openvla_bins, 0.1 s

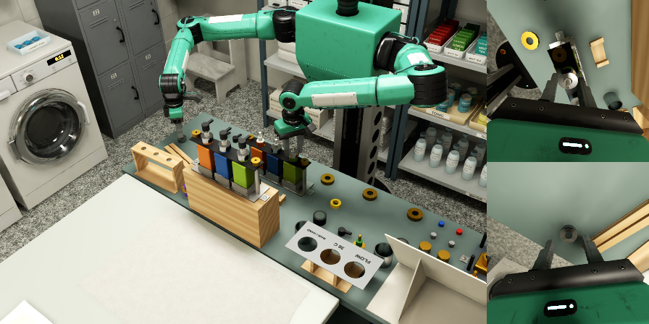R -245 -123 1883, 7 76 65, 14 63 -76, 52. L 162 -39 1580, 7 76 65, -94 28 -22, 35. Base. Camera 1162, -7 -76 -65

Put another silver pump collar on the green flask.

128 128 128 128 128 128 121 128 129 129 128 128 128 67 128 128 128
